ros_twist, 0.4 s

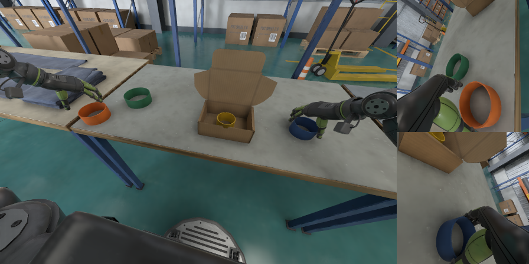R 561 -300 33, 20 -18 -96, 70 72 1, 96, tips 15 -10 124, 21 103 125, 4 104 125, -12 104 122, -28 102 103. L 427 590 81, 17 19 -97, -72 70 1, 96, tips 15 12 123, 21 -105 125, 4 -106 126, -13 -107 122, -28 -104 102. Base. Head 14 48. Camera 97 20 414, 65 16 -74, 24 -97 0

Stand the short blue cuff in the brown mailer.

right_twist: {linear: {x: 0.000, y: 0.000, z: 0.000}, angular: {x: 0.00, y: 0.00, z: 0.00}}
right_gripper: {position: 0.074}
right_thumb: {thumb_x: 0.001, thumb_y: 0.009, thumb_z: 0.005}
right_index: {index_x: 0.000, index_y: 0.004, index_z: 0.002}
right_middle: {middle_x: 0.000, middle_y: 0.012, middle_z: 0.000}
right_ring: {ring_x: 0.000, ring_y: -0.002, ring_z: 0.000}
right_little: {little_x: 0.000, little_y: 0.000, little_z: 0.000}
left_twist: {linear: {x: 0.000, y: 0.000, z: 0.000}, angular: {x: 0.00, y: 0.00, z: 0.00}}
left_gripper: {position: 0.096}
left_thumb: {thumb_x: 0.000, thumb_y: 0.000, thumb_z: 0.000}
left_index: {index_x: 0.000, index_y: 0.000, index_z: 0.000}
left_middle: {middle_x: 0.000, middle_y: 0.000, middle_z: 0.000}
left_ring: {ring_x: 0.000, ring_y: 0.000, ring_z: 0.000}
left_little: {little_x: 0.000, little_y: 0.000, little_z: 0.000}
cmd_vel: {linear: {x: 0.000, y: 0.000}, angular: {z: 0.000}}
head: {pan: 0.00, tilt: 0.00}
